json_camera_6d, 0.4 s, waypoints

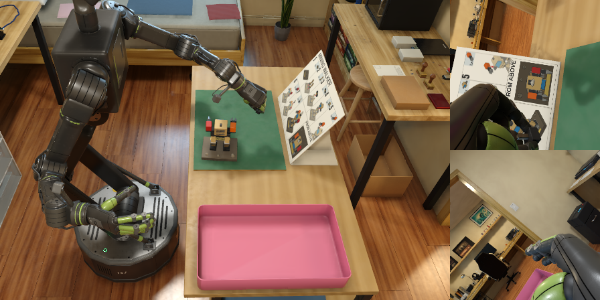R -224 140 1058, 85 -38 37, 52 56 -64, 96, tips 15 -12 123, 21 106 124, 4 106 125, -13 107 122, -28 104 102. L 130 -158 1562, 28 36 89, -80 -43 42, 4, tips 15 -34 123, 16 -61 124, 7 -45 63, -10 -42 56, -22 -42 51. Base. Camera 1963, 4 -70 -72
{"right": {"position": [-0.224, 0.140, 1.058], "rotation": [-0.040, -0.739, -0.672, 0.525, 0.557, -0.644], "gripper": 0.096, "thumb": [0.015, -0.012, 0.123], "index": [0.021, 0.106, 0.124], "middle": [0.004, 0.106, 0.125], "ring": [-0.013, 0.107, 0.122], "little": [-0.028, 0.104, 0.102]}, "left": {"position": [0.130, -0.158, 1.562], "rotation": [-0.534, 0.829, -0.166, -0.799, -0.431, 0.420], "gripper": 0.004, "thumb": [0.015, -0.034, 0.123], "index": [0.016, -0.061, 0.124], "middle": [0.007, -0.045, 0.063], "ring": [-0.010, -0.042, 0.056], "little": [-0.022, -0.042, 0.051]}, "base": [0.000, 0.000, 0.000]}

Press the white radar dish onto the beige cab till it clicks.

{"right": {"position": [-0.224, 0.140, 1.059], "rotation": [-0.041, -0.740, -0.671, 0.525, 0.556, -0.645], "gripper": 0.096, "thumb": [0.015, -0.012, 0.123], "index": [0.021, 0.106, 0.124], "middle": [0.004, 0.106, 0.125], "ring": [-0.013, 0.107, 0.122], "little": [-0.028, 0.104, 0.102]}, "left": {"position": [0.075, -0.160, 1.506], "rotation": [-0.298, 0.922, -0.246, -0.942, -0.243, 0.232], "gripper": 0.000, "thumb": [0.019, -0.063, 0.111], "index": [0.021, -0.032, 0.111], "middle": [0.007, -0.045, 0.063], "ring": [-0.011, -0.043, 0.055], "little": [-0.021, -0.041, 0.052]}, "base": [0.000, 0.000, 0.000]}
